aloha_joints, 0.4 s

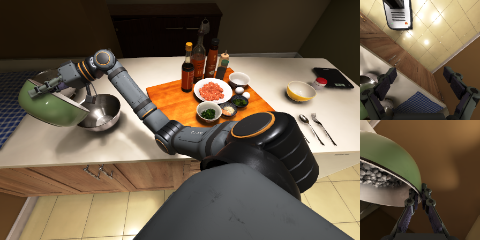R joints 41 1 81 70 -78 1, 664 -14 325, 36 91 -19, -47 35 81, 6. L joints 3 142 113 141 -75 15, 404 338 379, 0 0 -100, 0 100 0, 106. Torso joints 812. Camera 107 -54 639, 41 -45 -79, -74 -67 0
[0.060, 2.481, 1.980, 2.454, -1.306, 0.256, 1.00, 0.709, 0.016, 1.414, 1.221, -1.366, 0.024, 0.05, 0.812]

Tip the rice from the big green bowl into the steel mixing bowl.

[0.065, 2.476, 1.985, 2.449, -1.309, 0.260, 1.00, 0.676, 0.085, 1.377, 1.431, -1.262, 0.010, 0.00, 0.812]
